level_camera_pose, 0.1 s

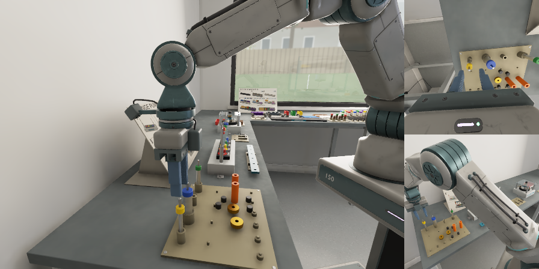R -46 197 348, 1 100 0, 17 0 98, 35. Camera 338, 0 26 96, 100 1 0
R488549337501600500517500598035

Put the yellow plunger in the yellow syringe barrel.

R488550336501600500517500599035
